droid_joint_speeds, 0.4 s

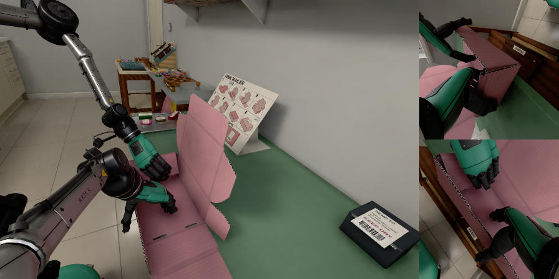R joints 63 42 -95 108 33 -57 60, 416 -63 25, -11 -6 -99, 91 39 -13, 96, tips 15 -9 123, 21 106 124, 4 103 126, -13 107 122, -28 104 102. L joints 93 39 -134 102 7 -17 20, 492 103 36, 67 12 -74, 6 97 21, 48, tips 16 -21 124, 21 -82 125, 2 -84 125, -13 -75 122, -27 -77 109. Torso joints 317. Base. Camera 375 -423 457, 43 76 -49, 89 -44 9

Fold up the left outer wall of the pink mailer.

[-0.01, -0.03, -0.01, -0.09, 0.15, 0.02, -0.09, 0.00, 0.000, 0.000, 0.000, 0.000, 0.000, 0.000, -0.001, 0.003, -0.001, 0.000, 0.000, 0.000, 0.000, 0.000, 0.000, -0.23, 0.17, 0.24, -0.02, -0.20, 0.07, 0.07, 0.67, 0.001, -0.014, -0.003, 0.000, 0.009, -0.001, 0.000, 0.003, 0.000, 0.000, 0.003, 0.000, 0.000, 0.000, 0.000, 0.000, 0.000, 0.000, 0.000]
